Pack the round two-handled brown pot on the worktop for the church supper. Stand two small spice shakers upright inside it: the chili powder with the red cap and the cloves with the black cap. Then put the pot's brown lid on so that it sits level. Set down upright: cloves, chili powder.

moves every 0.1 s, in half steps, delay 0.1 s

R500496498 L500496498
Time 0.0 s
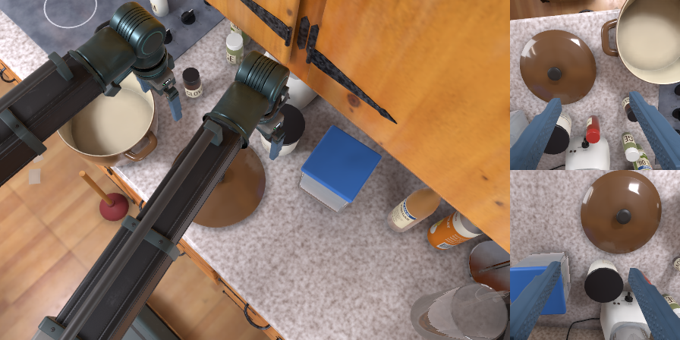C571 R503731343500600500427500568080e491668320 L455731363500600500427500568080e439668344

R500500498 L500500498
R498510499e500512500 L500510498e500512500
R498522499e500526500 L498522499e500526500
R498534499e500536500 L498534499e500536500
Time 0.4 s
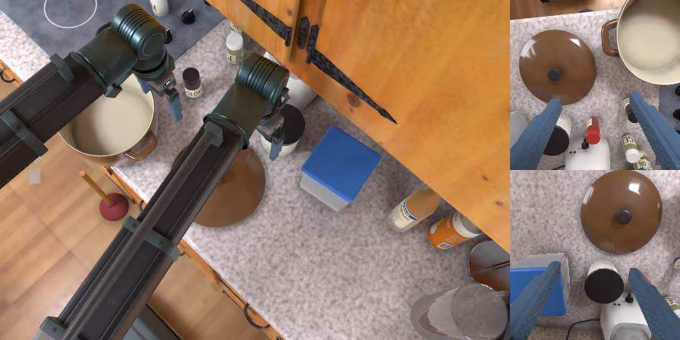C571 R503733343499600500427500568080e491669321 L455733363500600500427500568080e439669344

R500544498e500542500 L500544498e500542500
R500554498e500544500 L500554498e500544500
R500554498e500544500 L500554498e500544500
R500554498e500544500 L499554496e500544500
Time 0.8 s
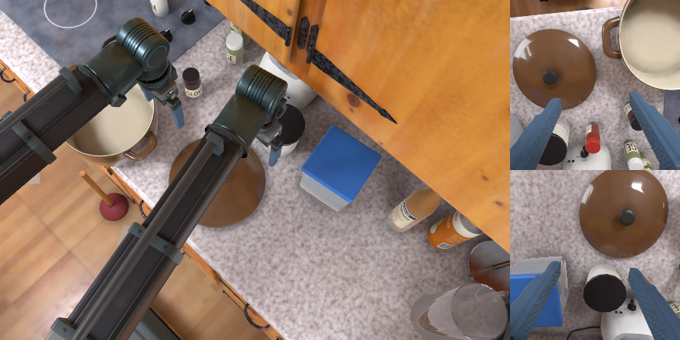C571 R503742343499600500427500568080e491678321 L455742363500600500427500568080e439678344

R498552499e500544500 L499552496e500544500
R498554499e500544500 L498554499e500544500
R500552498e500544500 L498552499e500544502
R500554498e500544500 L500554498e500544502
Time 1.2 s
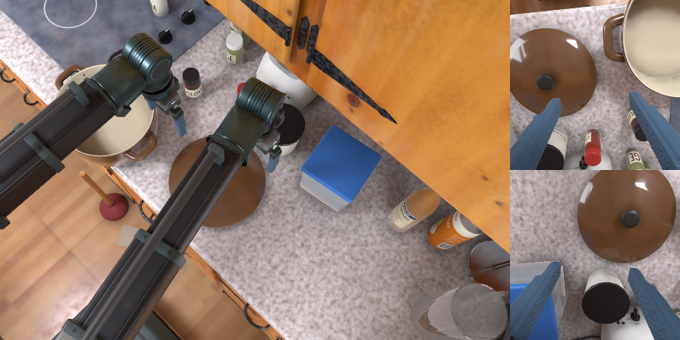C571 R503752343499600500427500568080e491688321 L455752363500600500427500568080e439688344

R499554496e500544500 L500554498e502544501
R497554497e500544500 L500554498e500544502
R500554498e500544500 L500554498e500544500
R500552498e500544502 L500552498e500544500
